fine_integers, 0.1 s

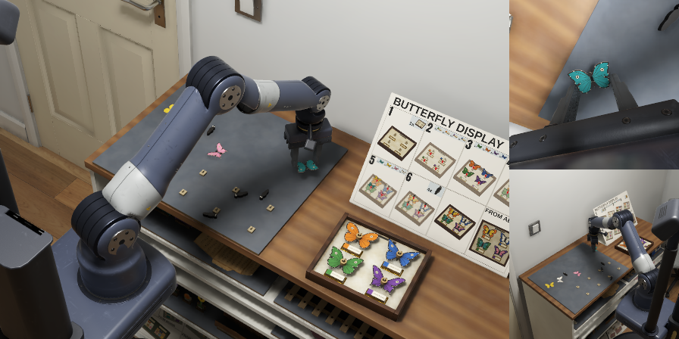R 615 -163 59, 1 0 -100, -76 66 -1, 47. Base. Camera -619 -777 1443, 59 37 -72, 55 -83 3
61500,-16319,5875,-13006,28517,-54,4727,0,0,0

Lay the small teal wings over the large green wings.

59046,-18963,7662,-16923,26442,90,4476,2,-3,1
